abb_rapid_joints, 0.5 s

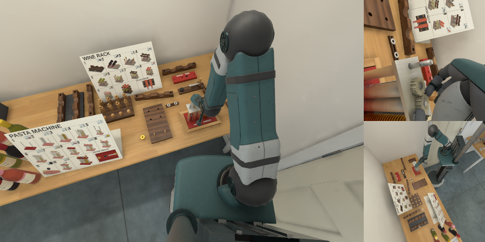R joints -15 42 136 -42 -38, 489 106 162, 31 -30 -90, 72 70 1, 14, tips 17 26 107, 17 65 109, 6 45 66. Torso joints 798. Base. Head 4 64. Camera 2 177 929, 44 3 -90, 6 -100 0
MoveAbsJ [-15.0,42.1,135.9,-42.4,-37.6], vmax, fine, tool0;
g_MoveTo 14.0;
Set_thumb [17.0,26.0,107.2];
Set_index [17.5,65.4,108.5];
Set_middle [6.5,44.6,66.1];
Set_torso [798.4];
Set_base [0.0,0.0,0.0];
Set_head [3.7,63.6];

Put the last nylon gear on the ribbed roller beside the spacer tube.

MoveAbsJ [-14.9,41.6,136.1,-42.1,-37.7], vmax, fine, tool0;
g_MoveTo 21.8;
Set_thumb [16.5,21.3,106.3];
Set_index [16.8,72.3,107.4];
Set_middle [6.5,43.9,72.8];
